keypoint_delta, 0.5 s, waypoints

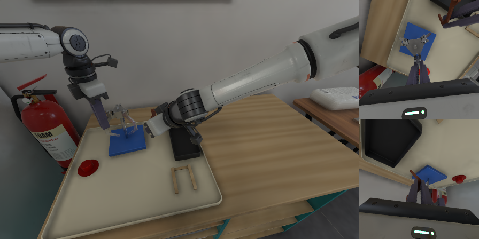R -105 365 399, -52 71 48, -70 -2 -72, 10. L -262 334 388, 0 100 0, 73 0 -69, 5. Base. Camera 471, 0 63 78, 100 0 0

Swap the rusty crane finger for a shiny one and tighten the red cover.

R500500500493500493507501507 L506504505497500505505500498 B500500500
